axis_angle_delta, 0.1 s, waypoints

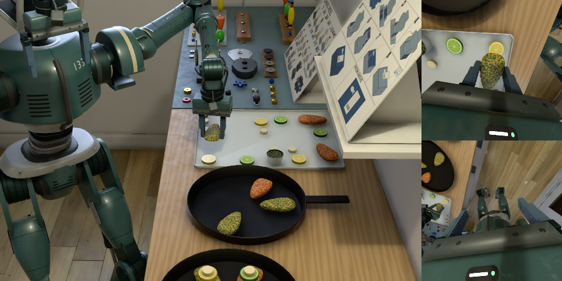R 346 -67 475, 0 0 -100, 0 -100 0, 110. L 250 399 89, 1 0 -100, -72 -69 0, 48. Base. Camera 1501 -462 1014, -70 48 -53, 57 82 -1

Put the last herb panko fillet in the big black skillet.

right position: 0.0 0.1 -0.1; rotation: -0.98 -0.17 0.06 0.1
left position: 0.0 0.0 0.0; rotation: 0.26 -0.57 -0.78 0.2; gripper: 4.6
base: -2.4 1.6 -6.6
